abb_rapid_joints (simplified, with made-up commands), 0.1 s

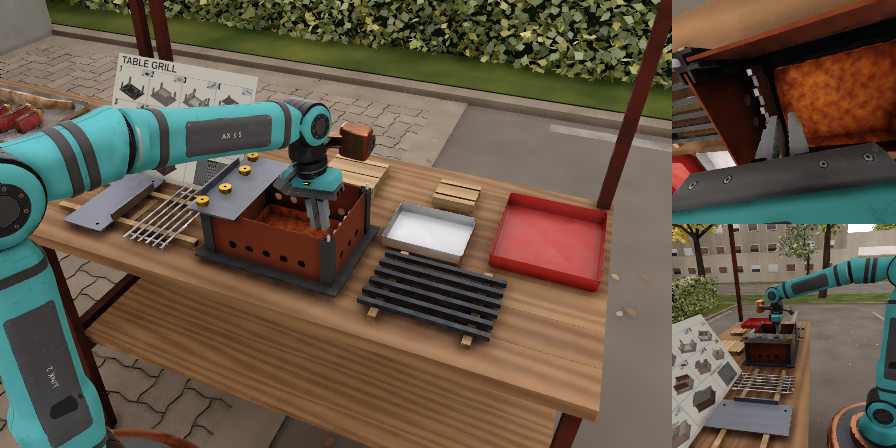R joints 4 -3 108 -8 72 -17, 624 -65 93, 3 -13 -99, -27 95 -14, 12. Base. Camera -106 -711 796, 62 52 -59, 64 -77 0
MoveAbsJ [3.7,-3.1,108.2,-7.9,72.4,-17.0], v10, fine, tool0;
g_MoveTo 12.5;
Set_base [0.0,0.0,0.0];

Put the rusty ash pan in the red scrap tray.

MoveAbsJ [4.2,-2.2,111.4,-8.0,68.0,-17.0], v150, fine, tool0;
Set_base [-0.1,0.0,0.0];
